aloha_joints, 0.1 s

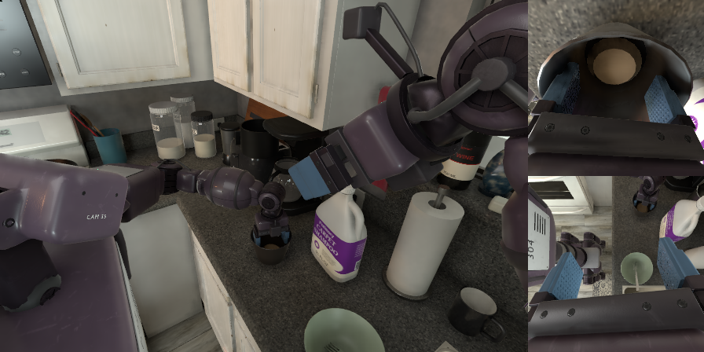R joints 82 59 -20 119 -57 82 -9, 389 -90 558, 0 73 -68, 98 12 13, 94. L joints 46 58 -51 105 70 -89 -55, 543 268 66, 0 0 -100, 96 -27 0, 82. Torso joints 302. Camera 174 -280 700, 45 73 -51, 85 -53 1
[0.802, 1.009, -0.883, 1.827, 1.222, -1.559, -0.963, 0.87, 1.425, 1.027, -0.353, 2.075, -0.991, 1.439, -0.161, 1.00, 0.302]

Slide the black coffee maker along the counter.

[0.805, 1.012, -0.880, 1.831, 1.227, -1.564, -0.961, 0.99, 1.425, 1.027, -0.353, 2.075, -0.990, 1.439, -0.161, 1.00, 0.302]
